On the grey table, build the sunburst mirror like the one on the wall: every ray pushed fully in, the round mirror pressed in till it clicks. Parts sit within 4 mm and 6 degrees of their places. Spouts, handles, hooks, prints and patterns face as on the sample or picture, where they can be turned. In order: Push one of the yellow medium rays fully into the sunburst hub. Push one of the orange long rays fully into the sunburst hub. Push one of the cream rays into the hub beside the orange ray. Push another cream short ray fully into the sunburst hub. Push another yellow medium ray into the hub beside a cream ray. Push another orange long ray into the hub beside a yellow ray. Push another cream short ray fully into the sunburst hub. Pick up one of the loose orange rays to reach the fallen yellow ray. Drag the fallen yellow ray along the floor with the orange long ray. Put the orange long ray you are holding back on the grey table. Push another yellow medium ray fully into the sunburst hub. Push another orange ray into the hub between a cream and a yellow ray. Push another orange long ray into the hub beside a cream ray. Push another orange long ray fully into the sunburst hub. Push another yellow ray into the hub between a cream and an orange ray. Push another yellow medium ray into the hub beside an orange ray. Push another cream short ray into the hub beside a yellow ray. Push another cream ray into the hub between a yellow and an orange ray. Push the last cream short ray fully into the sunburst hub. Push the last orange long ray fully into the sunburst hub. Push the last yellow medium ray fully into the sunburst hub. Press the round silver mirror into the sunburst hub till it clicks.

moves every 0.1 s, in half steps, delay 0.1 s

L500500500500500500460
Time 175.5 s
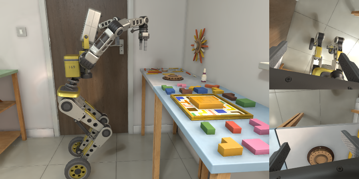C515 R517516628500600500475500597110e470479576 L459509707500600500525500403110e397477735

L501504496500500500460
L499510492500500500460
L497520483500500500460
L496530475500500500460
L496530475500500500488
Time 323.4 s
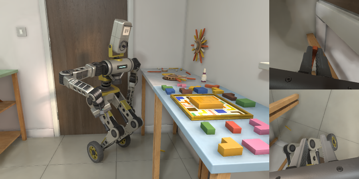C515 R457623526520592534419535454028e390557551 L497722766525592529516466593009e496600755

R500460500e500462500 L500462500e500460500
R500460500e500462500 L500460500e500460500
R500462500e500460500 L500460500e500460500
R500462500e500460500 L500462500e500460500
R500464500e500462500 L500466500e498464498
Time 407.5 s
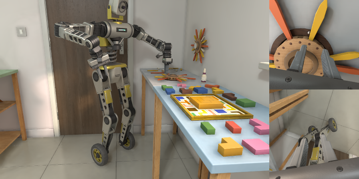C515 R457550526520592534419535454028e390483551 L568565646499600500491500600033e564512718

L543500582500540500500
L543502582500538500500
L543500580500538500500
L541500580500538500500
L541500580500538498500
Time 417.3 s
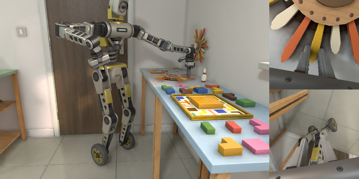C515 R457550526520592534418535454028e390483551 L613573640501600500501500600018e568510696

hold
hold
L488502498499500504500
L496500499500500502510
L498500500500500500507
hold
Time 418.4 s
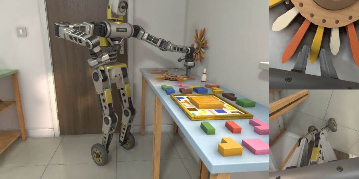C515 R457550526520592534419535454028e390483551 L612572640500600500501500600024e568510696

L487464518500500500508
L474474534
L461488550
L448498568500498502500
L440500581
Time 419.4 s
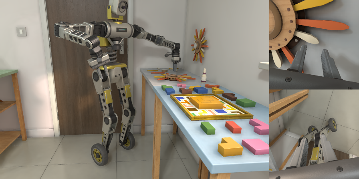C515 R457550526520592534419535454028e390483551 L588565672500600500499500600032e561500735

L432500588500498502500
L434500588500496502500
L435500586
L434500588
L434500588
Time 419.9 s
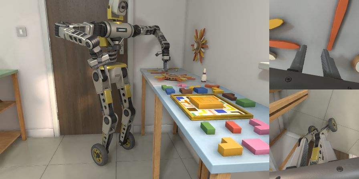C515 R457550526520592534419535454028e390483551 L570565696500600500497500600032e552473753

L434500588500498500500
L434500588
L434500588500498502500
L435500586500498502500
L440504581
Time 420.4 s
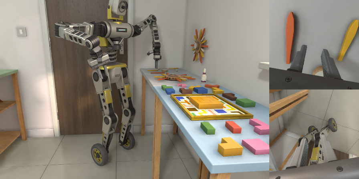C515 R457550526520592534419535454028e390483551 L552565721500600500495500600032e541449753

L445508572502498500500
L456516557
L469520541500498500500
L482518525
L492512511
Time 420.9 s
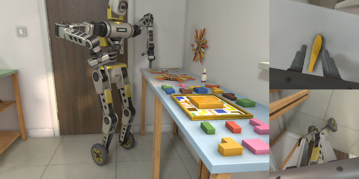C515 R457550526520592534419535454028e390483551 L540569737500600500494500600032e534444756

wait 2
L500500500
hold
L500502500
L502512500
L502524500
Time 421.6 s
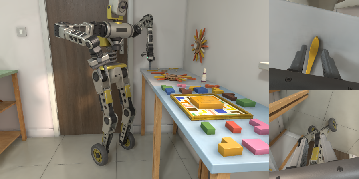C515 R457550526520592534419535454028e390483551 L540570737500600500494500600032e534446757

L502524500
L502518500
L500510500
hold
hold
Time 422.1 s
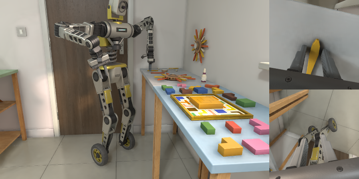C515 R457550526520592534419535454028e390483551 L540575737500600500494500600032e535451759

L500498500500500500482
hold
L500500500
hold
L500498500
L500490500
L500480498
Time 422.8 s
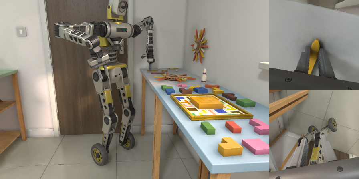C515 R457550526520592534419535454028e390483551 L540575737500600500494500600018e535451759

L505464495
L511456486500498500500
L521466473500494500500
L529482460500490500500
L540492444500486500500e524512492
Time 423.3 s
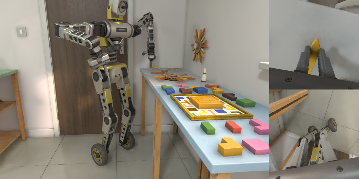C515 R457550526520592534419535454028e390483551 L543566734500600500492500600018e534443755

L550498431500484500500
L556502420500482500500
L561500413500480500500
L558500410498480500500
L554500410498480500500
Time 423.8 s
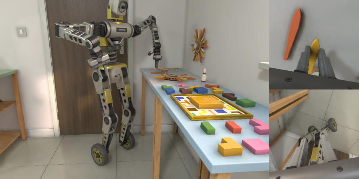C515 R457550526520592534419535454028e390483551 L556565715500600500476499597018e542452755

L550500409500480500500
L544500408500480500500
L538500409500480498500
L534500408500480498500
L526500405500480500500
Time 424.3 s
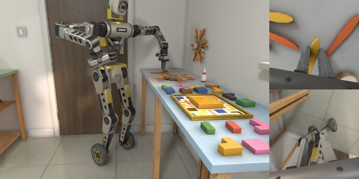C515 R457550526520592534419535454028e390483551 L568565690499600500458500591018e552477752

L520502404500480500500
L514502405500478498500
L506500404500480498500
L500500401500480500500
L495500400500480500500
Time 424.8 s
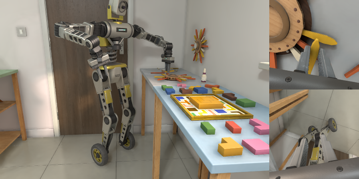C515 R457550526520592534419535454028e390483551 L573565664500600500441500581018e561503734

L489500399500480500500
L485500398498480500500
L478500399498480498500
L475500398500480498500
L473500398500480500500
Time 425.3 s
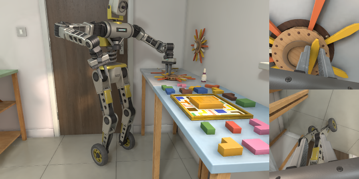C515 R457550526520592534419535454028e390483551 L570565636500600500427500568018e564516708

L472500402498482500500
L474502414498484500500
L476504427500486500490
L481510444500488500500
L486518461498492500500
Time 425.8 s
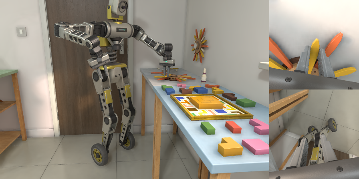C515 R457550526520592534419535454028e390483551 L562566612500600500417500555018e560520683

L493526479498496500500
L497528491
L498522498
L500514500
hold
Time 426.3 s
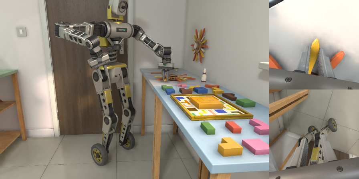C515 R457550526520592534419535454028e390483551 L560572606500600500414500552017e557522678

L500502500
hold
hold
L501500504
L505500507
L508500512
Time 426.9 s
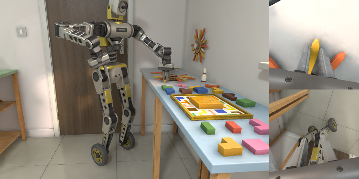C515 R457550526520592534419535454028e390483551 L560573606500600500414500552017e557522678

L510502516502500500500
L511502518
L511502518
L514502523502498498500
L514502523
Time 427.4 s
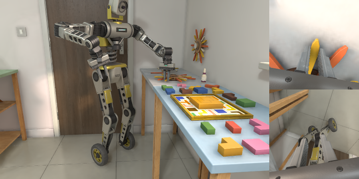C515 R457550526520592534419535454028e390483551 L563573610500600500415500552017e558522681

L514502523
L514502523
L514504523502498498500
L516506523505498497500
L516506523
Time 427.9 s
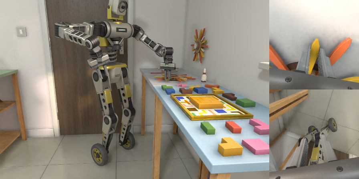C515 R457550526521592534419536454028e390483551 L565573613500600499414500551017e559522686

hold
hold
L508504512504498499500
L504502503502500500510
L502500502500500500507
hold
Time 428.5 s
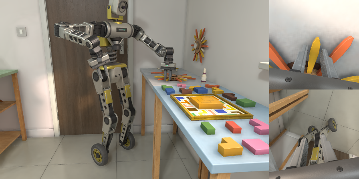C515 R457550526520592534419535454028e390483551 L566573614499600499414500551025e559522686

L498490498
L498480500
L500470510
L506466525500502498508
L510474550502504498500
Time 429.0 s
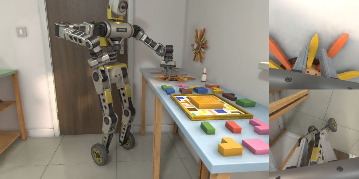C515 R457550526520592534419535454028e390483551 L565568615500600498414501552027e560521687

L512488573502506500500
L517498594500508502500
L519500605500508502500e508476607
L518500609500510500500
L518500609500510500500
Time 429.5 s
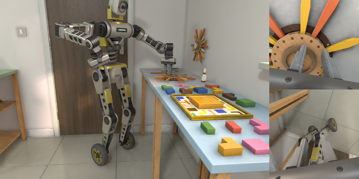C515 R457550526520592534419535454028e390483551 L570565638500600499418501557032e563517707

L518502609502510500500
L520500609502510500500
L521500607502512500500
L519500607500512500500
L518500609500510500500
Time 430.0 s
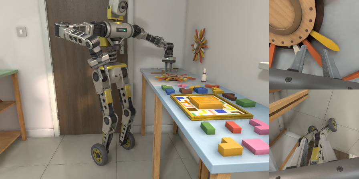C515 R457550526520592534419535454028e390483551 L575565667500600499424501566032e560503735

L518500609500510500500
L520500609502510500500
L520500609502510500500
L520500609500510500500
L520500609500510500500
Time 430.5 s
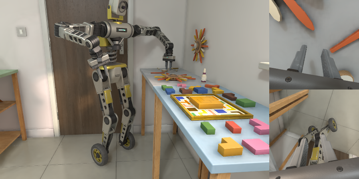C515 R457550526520592534419535454028e390483551 L581565697500600500431500573032e553476752

L518500609500512500500
L518500609500512500500e474448508
L518500609502510500500e476466508
L521500607502510500500
L519500607500512500500
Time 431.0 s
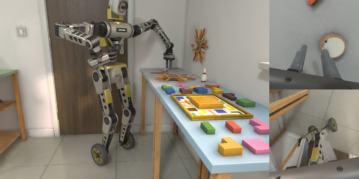C515 R457550526520592534419535454028e390483551 L586565727500600500438500579032e546459755

L519500607500512500500
L519504607500510500500
L518508600500508500500
L515516582502508500500
L510518559502506500500
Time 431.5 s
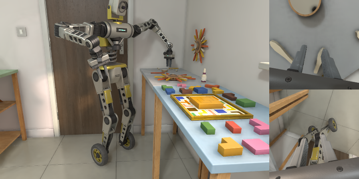C515 R457550526520592534419535454028e390484551 L591566752500600499445501583032e542458757

L505516533
L501510516
L501506504
L500502500
hold
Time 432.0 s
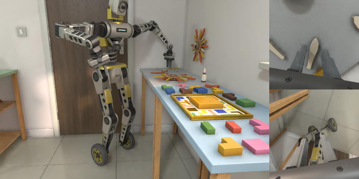C515 R457550526520592534419535454028e390484551 L592570761500600500447500585032e543462757

hold
L500514500
L502526502
L500526500
L500518500
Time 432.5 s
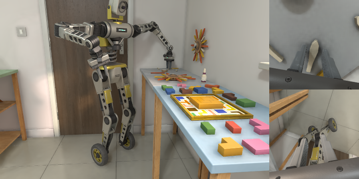C515 R457550526520592534419535454028e390484551 L592573761500600500447500585032e544464757

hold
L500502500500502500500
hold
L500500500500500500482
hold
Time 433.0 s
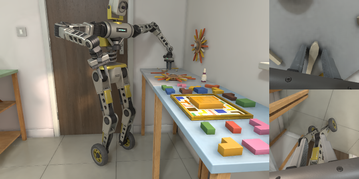C515 R457550526520592534419535454028e390484551 L592575761500600500448500585032e545466757

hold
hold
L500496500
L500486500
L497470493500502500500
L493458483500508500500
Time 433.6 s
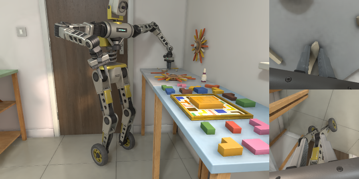C515 R457550526520592534419535454028e390484551 L592574761500600500447500585018e545465757

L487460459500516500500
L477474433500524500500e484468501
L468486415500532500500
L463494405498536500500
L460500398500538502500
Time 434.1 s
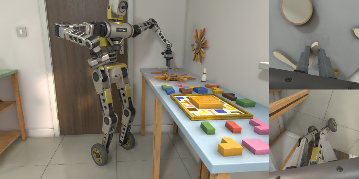C515 R457550526520592534419535454028e390483551 L587565748500600500463500593018e541456757

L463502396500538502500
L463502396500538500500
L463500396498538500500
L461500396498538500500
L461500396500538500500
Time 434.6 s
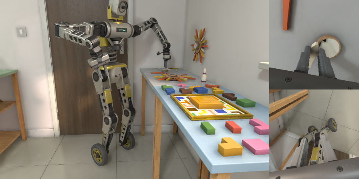C515 R457550526520592534419535454028e390483551 L577565720500600500499500600018e544456754

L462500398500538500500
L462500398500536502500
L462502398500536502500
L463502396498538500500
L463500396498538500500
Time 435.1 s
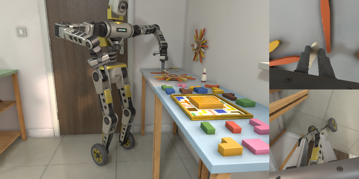C515 R457550526520592534419535454028e390483551 L566565692499600501534500594018e552474752

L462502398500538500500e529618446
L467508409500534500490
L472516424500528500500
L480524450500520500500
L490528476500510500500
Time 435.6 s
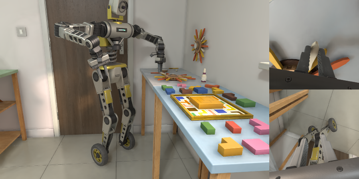C515 R457550526520592534419535454028e390483551 L556567667500600500562500578017e558503738

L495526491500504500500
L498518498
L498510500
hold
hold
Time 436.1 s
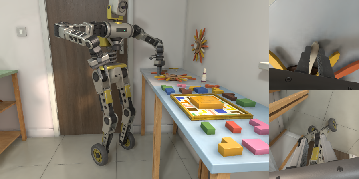C515 R457550526520592534419535454028e390483551 L555572663500600500566500575017e558508735

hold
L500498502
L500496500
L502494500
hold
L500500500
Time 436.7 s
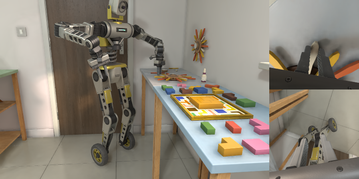C515 R457550526520592534419535454028e390483551 L555572663500600500566500575017e558508735

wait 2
L502500498
L505500495
L510498491498500500500
L514498488498500498500
L516498487
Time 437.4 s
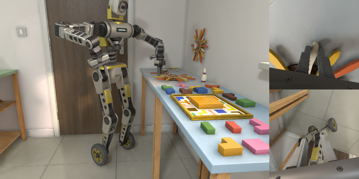C515 R457550526520592534419535454028e390483551 L556572663500600500566500575017e559508734

L518498487
L521498483
L523498484
L523498484
L521498483
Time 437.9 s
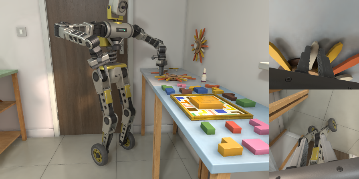C515 R457550526520592534419535454028e390483551 L559572659500600500566500575017e560510731

L523498484497498495500
L523496484495498495500
L525496484
hold
hold
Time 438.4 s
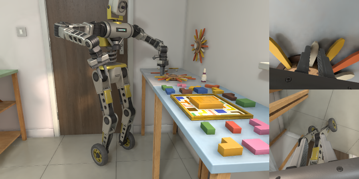C515 R456550527521592534419535454028e390483551 L561572658498600501566500575017e560511729

L517498495497504495500
L510500504498510498500
L509500508498512498500
L511500508500512498510
L508500503500506500508
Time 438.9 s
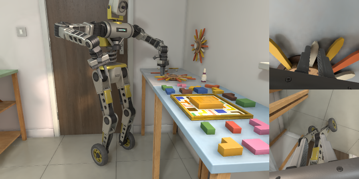C515 R457550526520592534419535454028e390483551 L562572659498600501570500571017e560510730

L504500501500502500500
hold
hold
L500492502
L500482502
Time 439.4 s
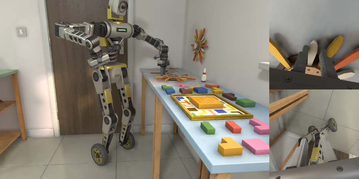C515 R457550526520592534419535454028e390483551 L563571659499600501573500569025e560509730

L507474509500502500500
L514470523500506500508
L525480545500512500500
L538492565500516500500
L547498583498522500500
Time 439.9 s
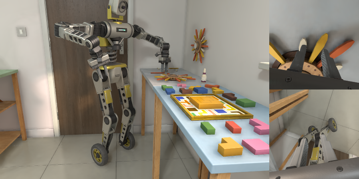C515 R457550526520592534419535454028e390483551 L567566667499600501577500564033e560503736

L553500592498528500500
L557500595500532500500
L555500594500534500500
L555500594500536500500
L555500594500536500500
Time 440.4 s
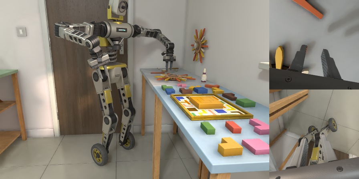C515 R457550526520592534419535454028e390483551 L582565692499600501591501540033e554482750

L555500594500536500500
L555500594500536500500
L555500596500536500500
L555500594498536498500
L555504592498532498500
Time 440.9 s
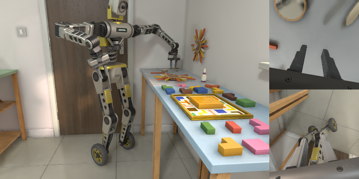C515 R457550526520592534419535454028e390483551 L597565717499600500600501509033e550470753

L552510588500526500500
L543516572502520500500
L530520554500514500500
L517516531500508498500
L508510513
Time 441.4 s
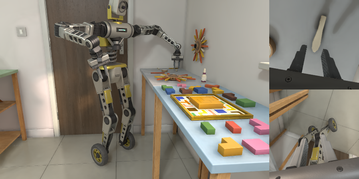C515 R457550526520592534419535454028e390483551 L608569737500600500599500490033e551473753

L501506504502502500500
L500502500
L500500498500500500500
hold
L500502500
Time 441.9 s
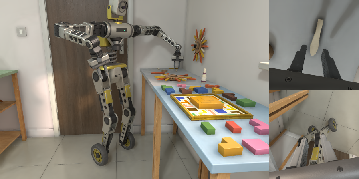C515 R457550526520592534419535454028e390483551 L609570738500600500599500488033e551474753

L500512500
L498524500
L498526500
L500518500
L500510500
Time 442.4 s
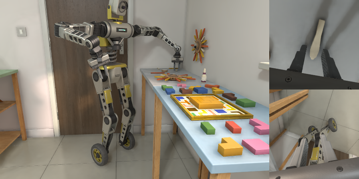C515 R457550526520592534419535454028e390483551 L609574737500600500599500488033e552477752

hold
hold
L500500500500500500482
hold
hold
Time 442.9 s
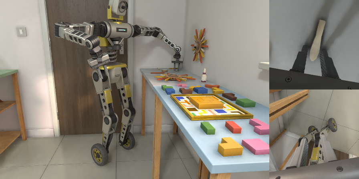C515 R457550526520592534419535454028e390483551 L609575737500600500599500488018e552478752

hold
L500498500
L500488500
L500478498
L498464489
L494456477
